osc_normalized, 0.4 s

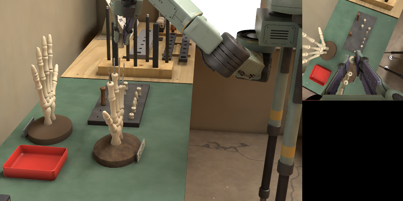R 655 146 1124, 20 -30 -93, -90 -42 -6, 15. Base. Camera 386 1456 1491, 12 -91 -40, -99 -14 1

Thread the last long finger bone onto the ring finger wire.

[-0.029, 0.415, 0.095, 0.021, 0.019, -0.106, 0.84, 0.000, 0.000, 0.000]
